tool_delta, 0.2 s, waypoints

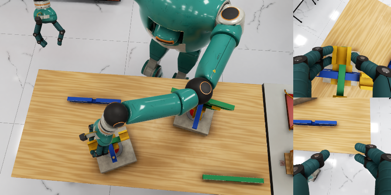R -413 956 630, 2 81 -58, -100 1 -4, 47, tips 0 -32 145, 12 31 147, -12 31 147. L -197 937 187, -43 88 -20, -39 1 92, 30, tips 0 23 145, 12 -24 146, -12 -24 146. Base. Camera 1168, -1 93 37, 100 1 0

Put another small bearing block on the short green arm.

R501500500500500500501t500500500i500500500m500500500 L501505521500501501486t500494498i500507498m500505499 B500500500
